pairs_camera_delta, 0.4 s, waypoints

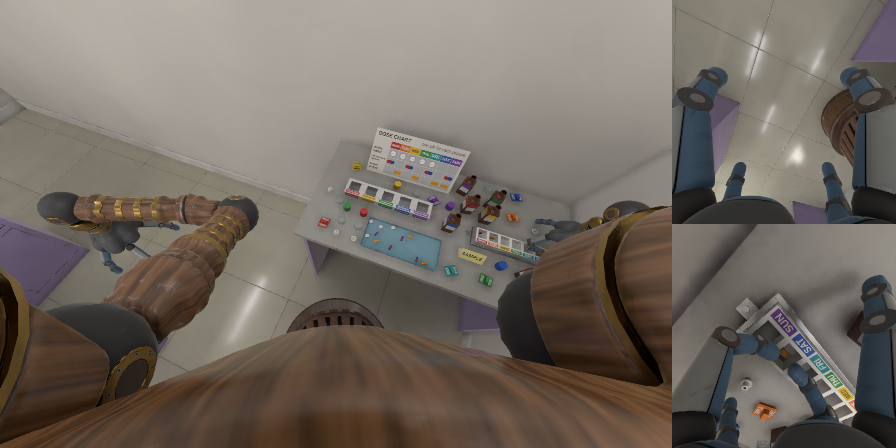R 776 106 853, 0 45 89, -96 -24 13, 24, tips 0 -22 163, 132 0 169, 0 21 163, -132 0 168. L -681 86 818, 0 44 90, 67 -66 33, 195, tips 0 110 179, 110 0 179, 0 -110 179, -110 0 179. Camera 841, 0 -45 -90

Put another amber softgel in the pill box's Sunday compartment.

R: position x=-1 y=-1 z=+0 grip=+10 thumb thumb_x=+0 thumb_y=-5 thumb_z=+0 index index_x=+12 index_y=+0 index_z=-9 middle middle_x=+0 middle_y=+5 middle_z=+0 ring ring_x=-11 ring_y=+0 ring_z=-9 | L: position x=+0 y=+0 z=+0 rotation rx=+0.0 ry=+0.3 rz=+0.0
